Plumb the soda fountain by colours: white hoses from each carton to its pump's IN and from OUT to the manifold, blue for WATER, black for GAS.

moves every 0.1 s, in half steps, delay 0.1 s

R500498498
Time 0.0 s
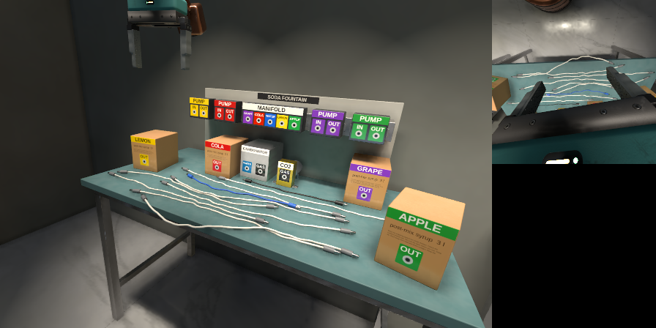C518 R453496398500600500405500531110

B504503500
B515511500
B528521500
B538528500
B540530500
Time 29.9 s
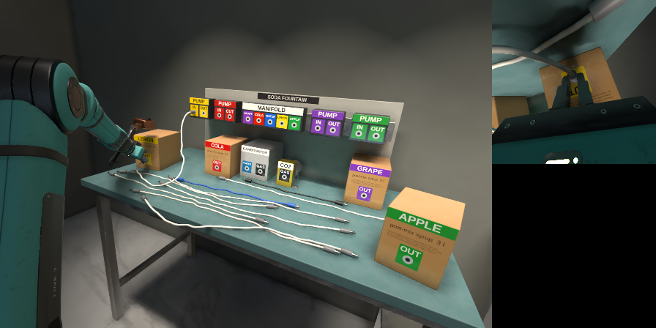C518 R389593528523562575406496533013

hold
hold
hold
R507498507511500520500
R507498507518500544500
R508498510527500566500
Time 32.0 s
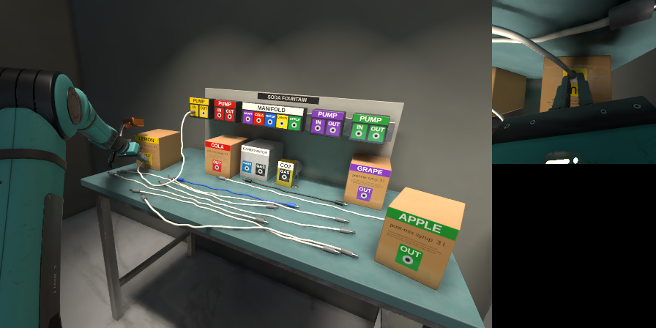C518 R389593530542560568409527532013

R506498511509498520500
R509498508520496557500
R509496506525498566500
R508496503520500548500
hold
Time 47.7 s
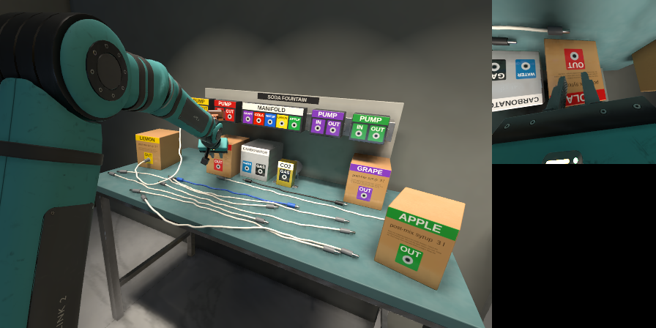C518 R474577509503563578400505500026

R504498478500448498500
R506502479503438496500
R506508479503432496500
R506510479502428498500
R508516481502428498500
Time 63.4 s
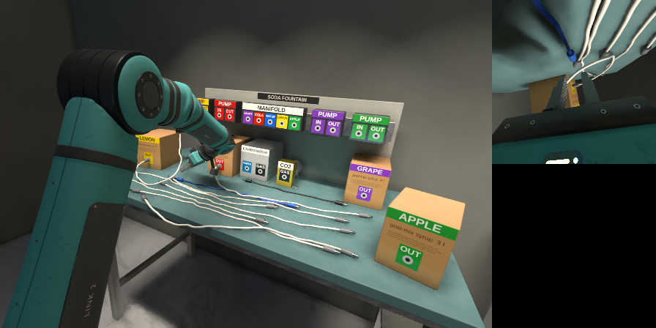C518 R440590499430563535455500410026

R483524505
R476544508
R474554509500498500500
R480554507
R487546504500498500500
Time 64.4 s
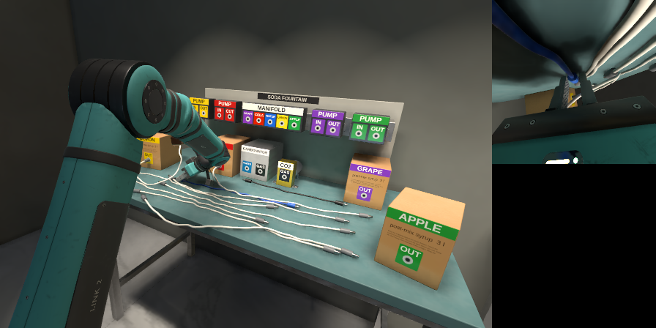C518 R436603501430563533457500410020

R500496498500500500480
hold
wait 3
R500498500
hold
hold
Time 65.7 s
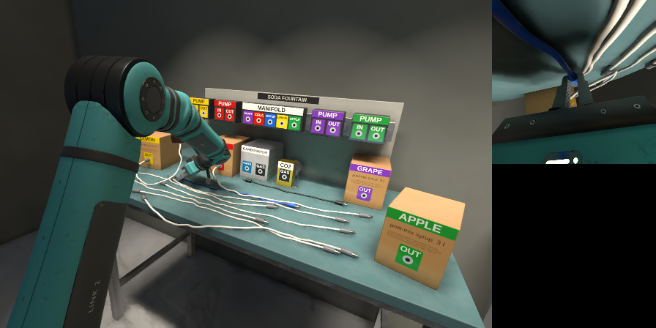C518 R437598497430563534456500410013

R526440391500538500500
R530448379500552500500
R543446398502564498500
R559436434503570494500
R577420482503572492500
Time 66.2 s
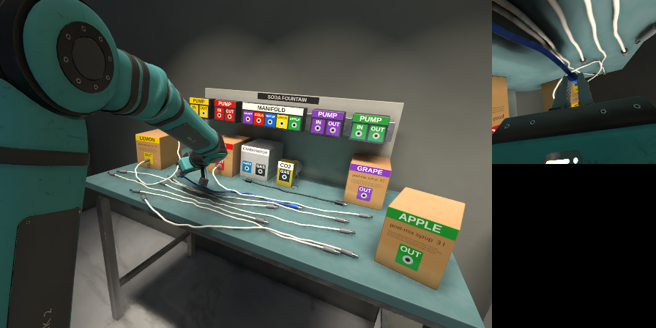C518 R444586476447562558427501432013

R588410518506572491500
R598410544506572489500
R599420557504572487500
R591444557504564487500
R580470553504556489500
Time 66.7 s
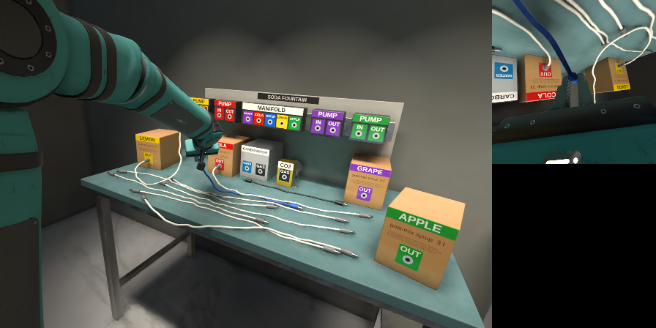C518 R463570483487564576403508476013

R570490549504550491500
R563508544501546492500
R558520541501540492500
R554530538501538492500
R552536536499536492500
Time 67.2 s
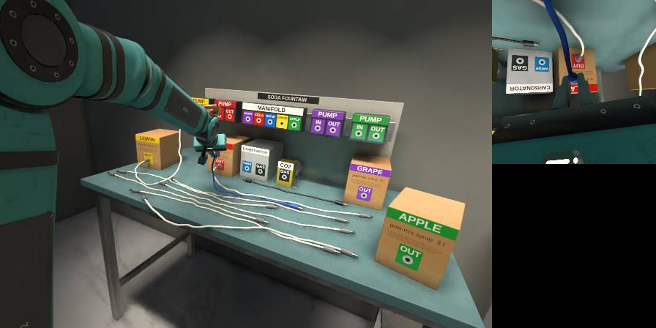C518 R477572493515563576401513508013

R554540538499536492500
R558548539499538492500
R561554542499538492500
R565558544499538492500
R574560552499536494500
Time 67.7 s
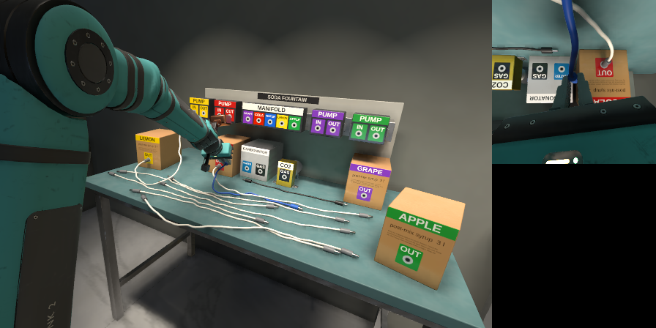C518 R489583501537562569408518534013

R574556552499530494500
R565544546501520496500
R547526531
R525508517
R511502504500502500500
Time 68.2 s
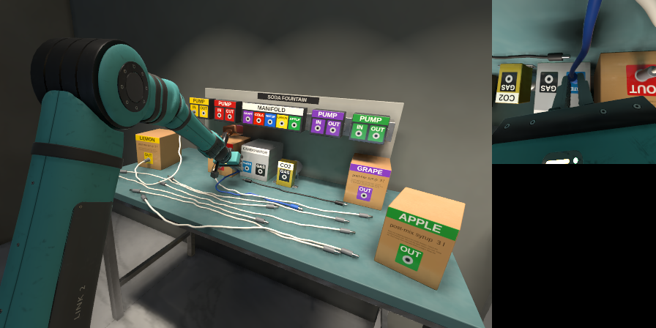C518 R501592510548561563414521546013

hold
hold
hold
hold
hold
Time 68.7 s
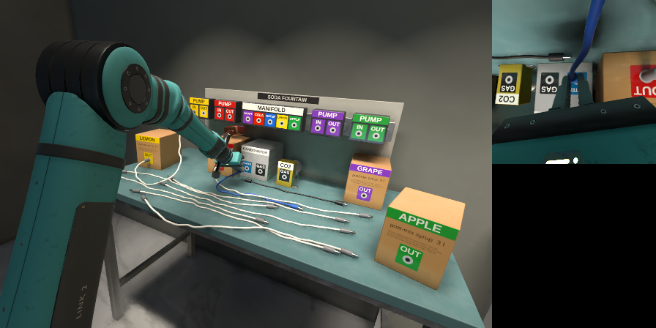C518 R501592510549561562414521547013

hold
R509502516
R517504530
R520506534
R515504527
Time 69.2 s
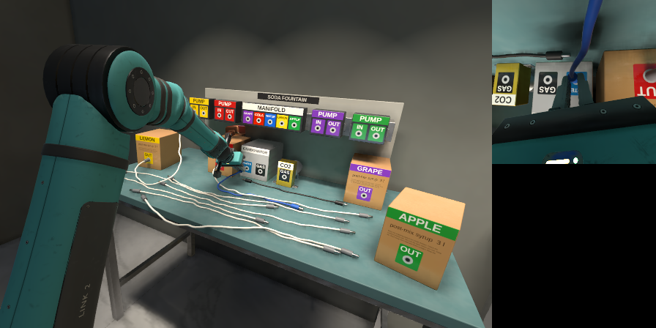C518 R503593514548562562414521547013

R511498520502500498500
R509496516
hold
hold
hold
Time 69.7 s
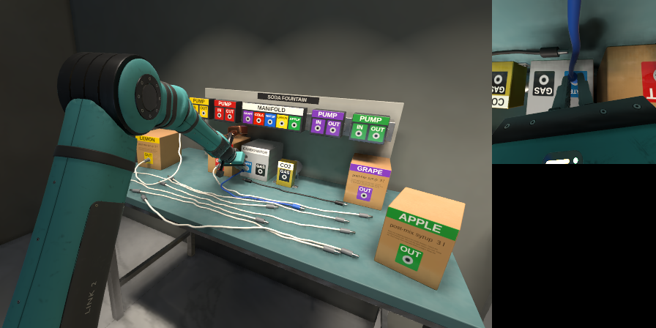C518 R505593517549561562414521547013

hold
R503498507502498498500
R507498516504498499500
R514500525507498497500
R517500532507500493500
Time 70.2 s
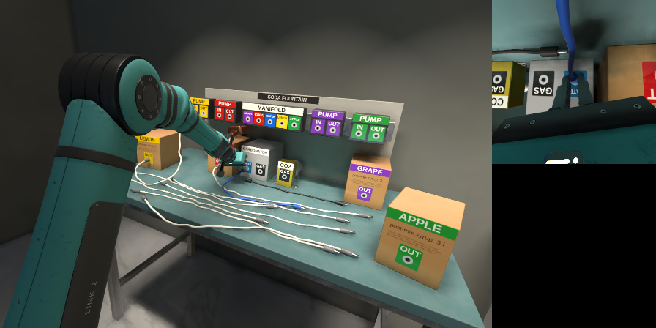C518 R505593518549561563414521547013

R515500529506500491500
R517500532504498491500
R517498532502496490500
hold
hold
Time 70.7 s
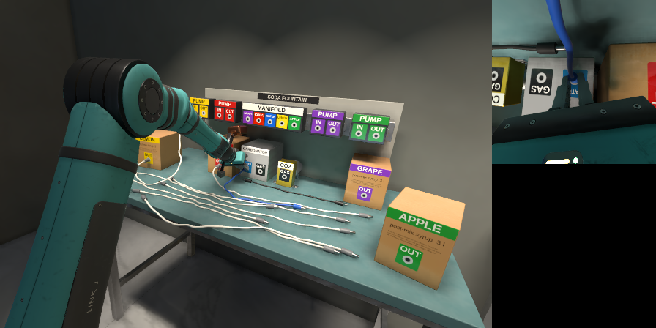C518 R506593519552559561416525547013

R514500525507498495500
hold
hold
hold
R514500525508498499500
R516500525510498502500
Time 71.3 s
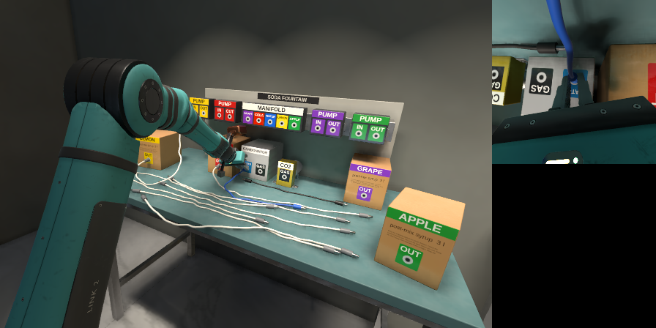C518 R506593519553559561416526547013

R516500525511496504500
R514500525511496506500
R509498516507498505500
R504498509503498505500
R500496500499498504500
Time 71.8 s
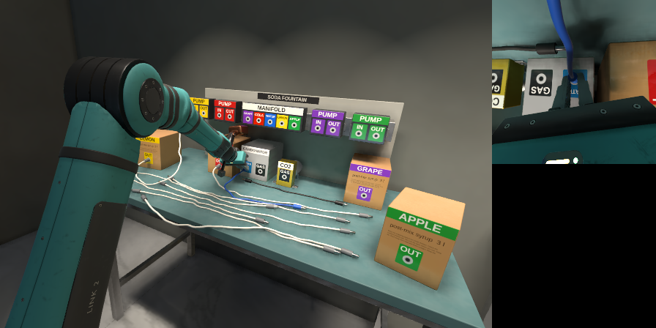C518 R506593519550561562415522547013

R495496493497498504500
R497498495500498502500
R500498500
R502498500502500500500
hold
hold
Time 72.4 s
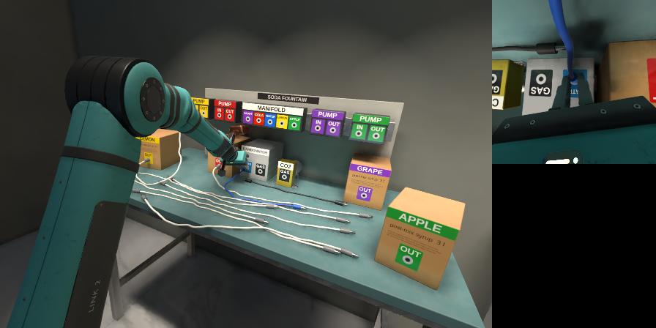C518 R506593519548562562414521546013

hold
hold
R500498500500500500513
hold
hold
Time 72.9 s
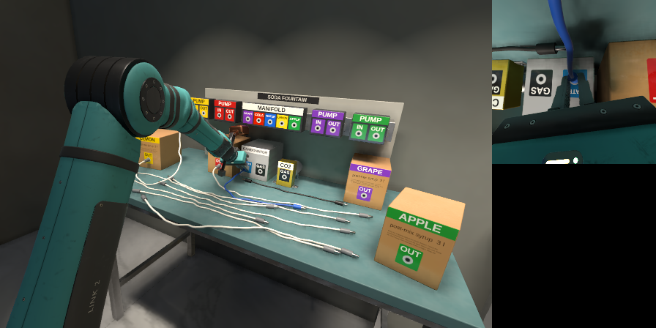C518 R506593519549561562414521547025

hold
R497486493
R494468487
R488440475
R482408466502498500500
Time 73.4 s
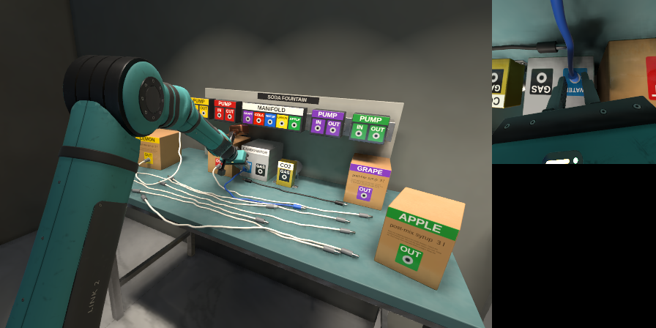C518 R506592518548562562414521546026

R476368455504494499500
R472326442509486498500
R499492496502500500500
hold
hold
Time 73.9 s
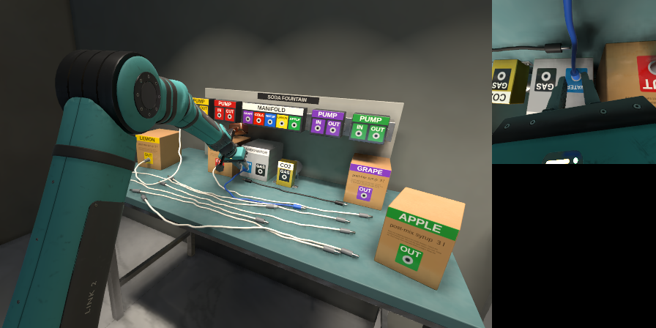C518 R504591515546568557413521544026

hold
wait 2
R500486498
R500488498
R500490498
R498492498
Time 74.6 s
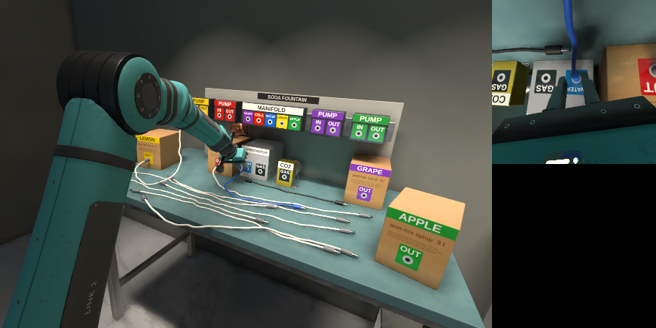C518 R504592515546568557413521545026

hold
R499494496
R500496498
R500498498
R500498498
R497498493
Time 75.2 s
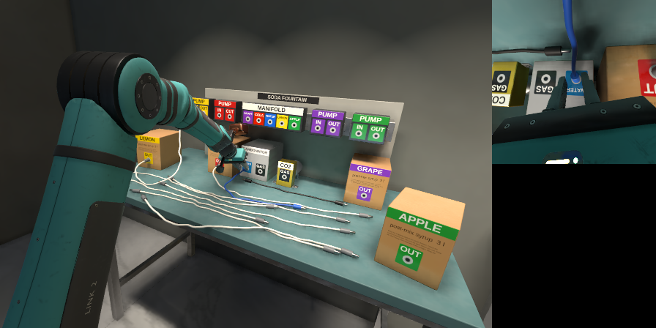C518 R504592515546568557413521545026

R490494478
R481492460502494498500
R476486441502482498500
R477482435502470498500
R485486446502464500500
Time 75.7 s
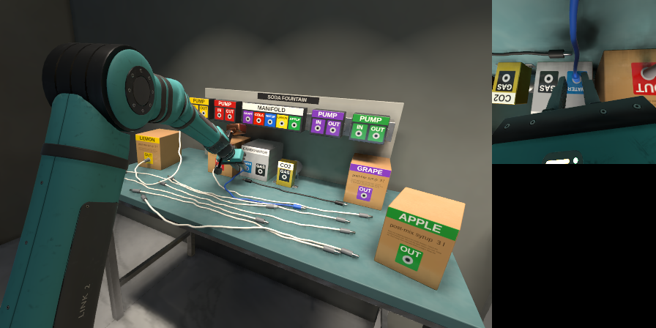C518 R501591510545566560412521542026

R494490466502462500500
R502494480502464500500
R503492484502466500500
R504490487502470500500
R506490489502470500500
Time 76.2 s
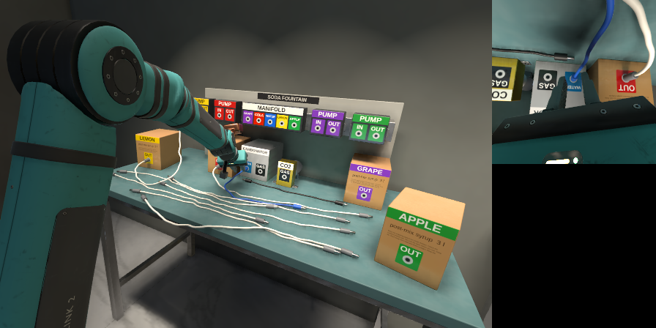C518 R500589502526565571404521516026

R505494493502470500500
R507494493502466500500
R505492493502462500500
R508490491502456500500
R508490491504452501500
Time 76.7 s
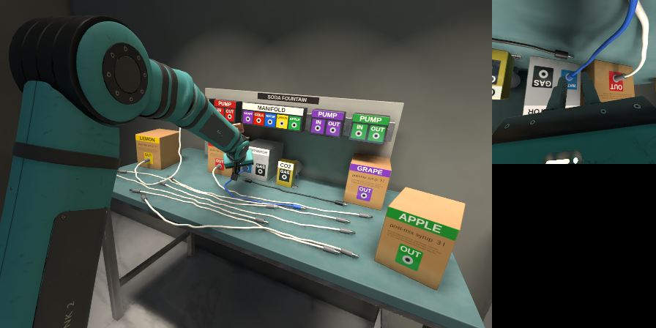C518 R501588501511565575402521496026

R510488490504444503500
R512486490504438503500
R514486490504434503500
R514486490504432503500
R515492497501430504500
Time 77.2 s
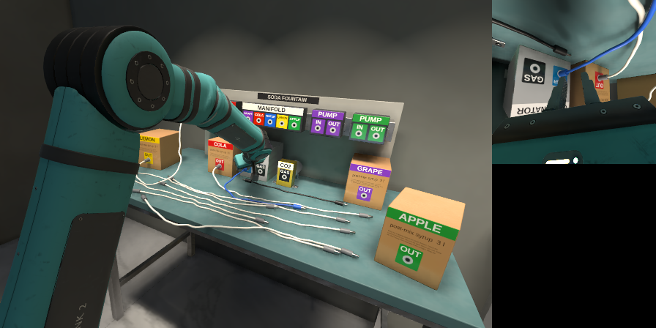C518 R504586499480563575411521459026

R518496503499432506500
R525510519494438509500
R529520532490448510500
R528526538488462512500
R522524537488476510500
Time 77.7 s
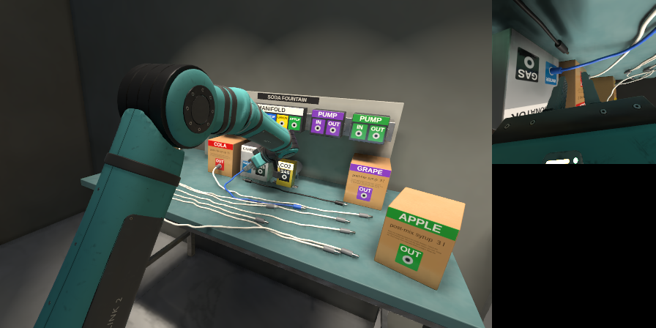C518 R508587501446562557438516423026

R512514525
hold
hold
hold
hold
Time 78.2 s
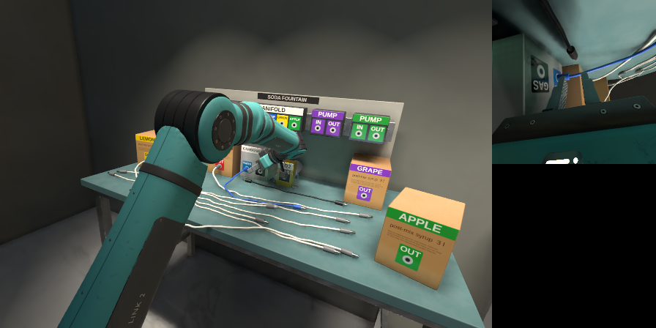C518 R511590506438562548446510417026

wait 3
R496496499
hold
hold
R493510503498500500500
R489526506
R484544509498502500500
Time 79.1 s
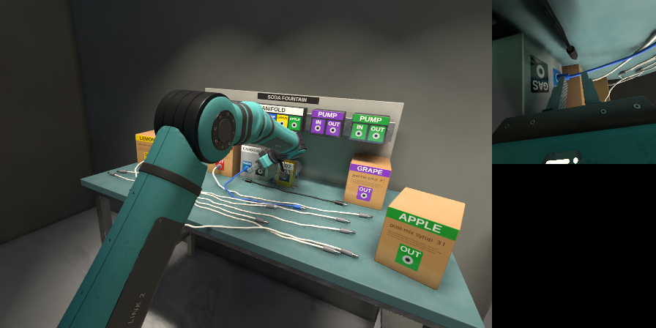C518 R511590506438562548446509417026

R484554509
R489550506
R493542503
R498524500
hold
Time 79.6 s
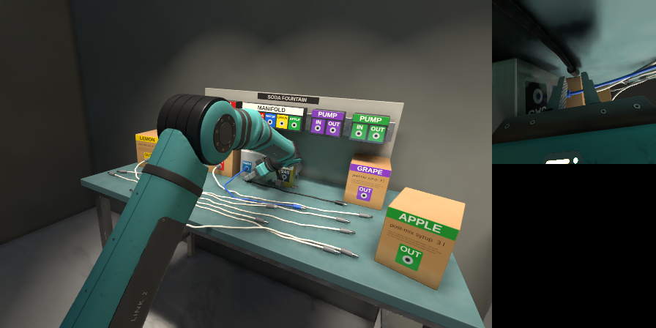C518 R509601508438563548445509417026

R498500498
hold
hold
R498498500500500500474
hold
hold
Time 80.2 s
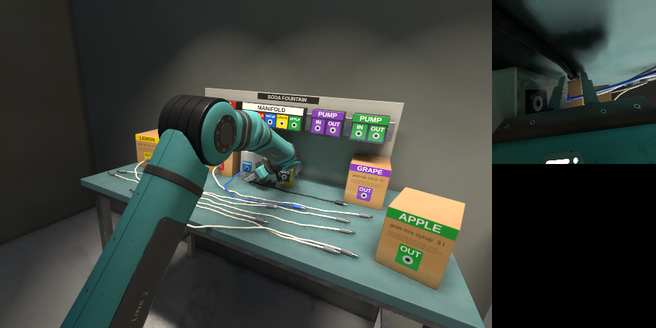C518 R509602508438563548445509417015

hold
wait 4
R495490495502500498500
R490474488505502497500
R486454477507510493500
R482436466510522492500
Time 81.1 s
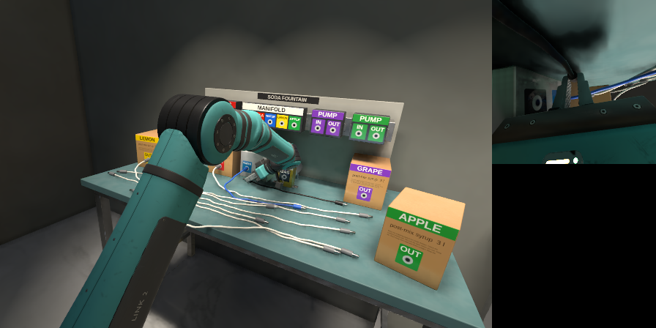C518 R508602507439562548445510417013

R484438465507538493500
R490450468505554497500
R496470475500564500500
R501482482497568504500
R503490486497568506500
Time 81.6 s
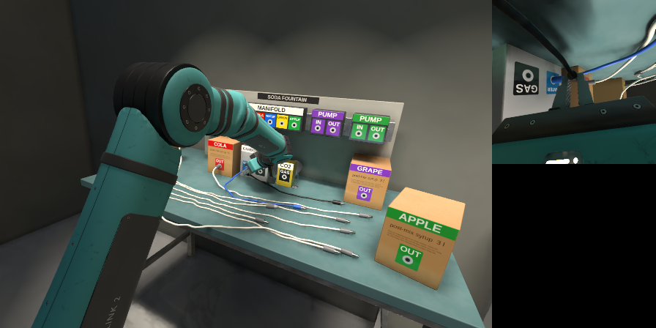C518 R506591501457562565424515436013

R504492489497568508500
R504492489499568506500
R504492489499568506500
R502494490499566506500
R502494490499560506500
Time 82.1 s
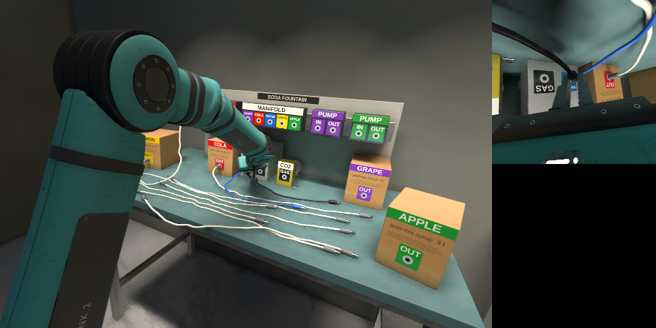C518 R507589499493562578402508484013

R501494494501554506500
R503494494501546504500
R504496499501540504500
R506496499501534504500
R504496501501530504500
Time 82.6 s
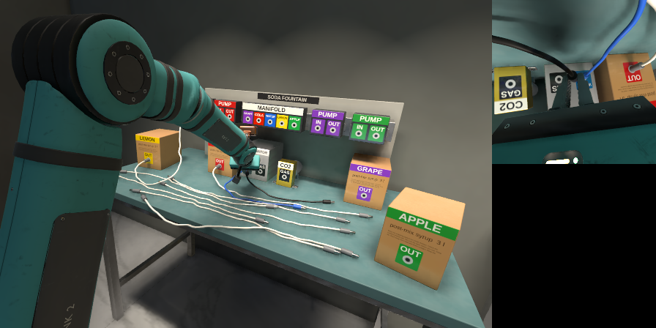C518 R508589498516562576402504517013

R506496501502528502500
R513500504502528502500
R521504510502530502500
R528506515501530504500
R533508520502524502500
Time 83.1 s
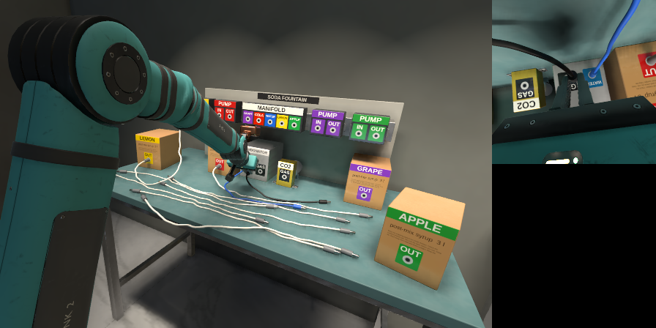C518 R510590499530562572407502537013

R534510523
R527508519502508500500
hold
hold
hold
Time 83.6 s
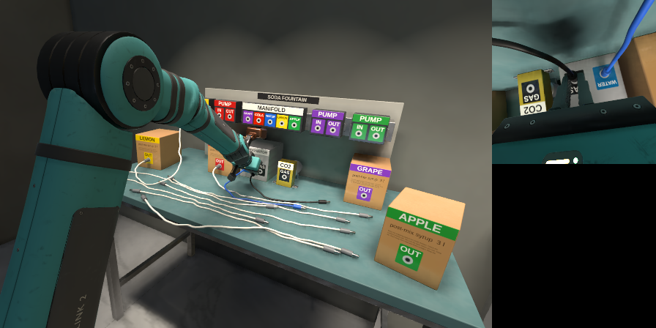C518 R516592503537562569412500548013

hold
hold
hold
hold
R501498496
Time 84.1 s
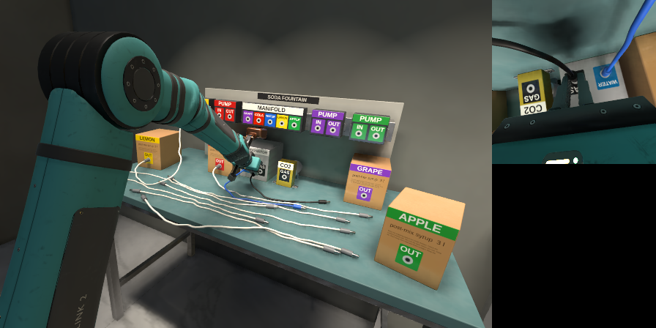C518 R516592503537562569412500548013

hold
hold
hold
R510500514
R517502530498500500500
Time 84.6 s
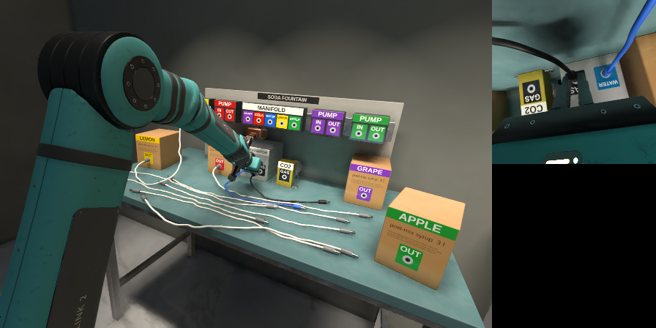C518 R516592503537562569412500548013

R520504534
R515500529
R511498520502500498500
R509494518
R512498521505500497500
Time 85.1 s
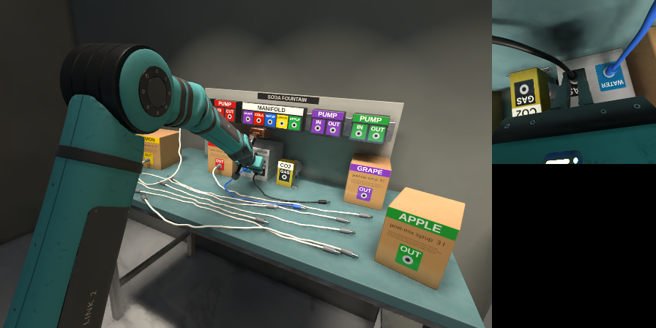C518 R519593509538563568412500548013

R513498527505498495500
R515498529501500484500
R515498529495500473500
R515498531490500464500
R513498531489498461500
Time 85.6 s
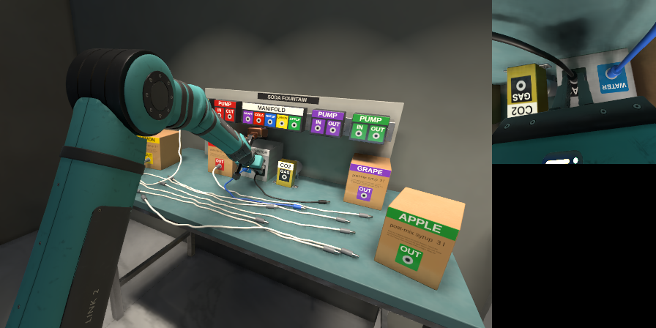C518 R521593511546561565413513548013

R511498526493498470500
hold
R512498523
R512498523505498495500
hold
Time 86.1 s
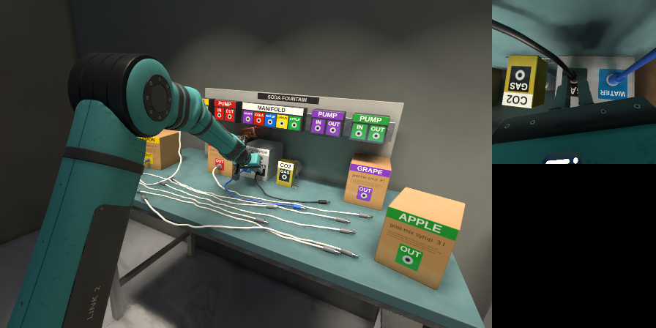C518 R521593512552559561416526547013

hold
hold
hold
R514498525514498511500
R514498525520496522500
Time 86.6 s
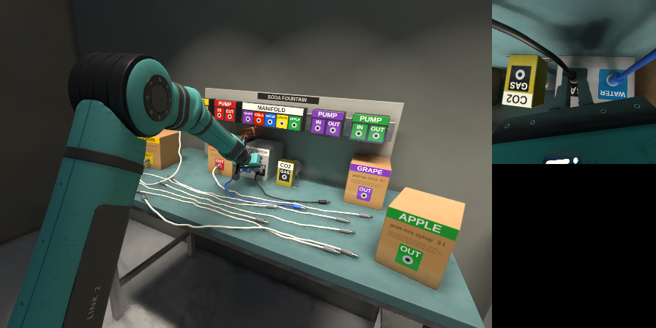C518 R521593512552559561416525547013

R514498525526496533500
R514498523526498533500
R511496516520500526500
R505496507509500516500
R500496498503500507500
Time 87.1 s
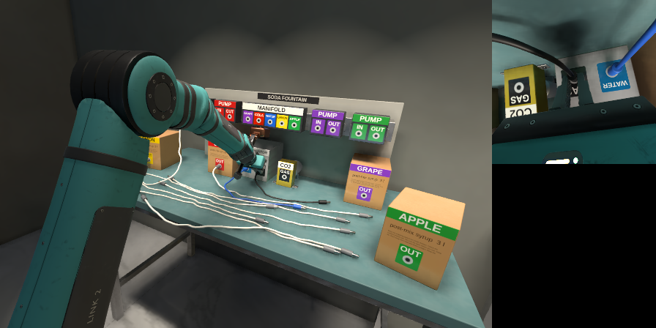C518 R521593512538562568412501548013

R495494493497500504500
R495494495500500502500
R498496500
R498496502
R498496502502500500500
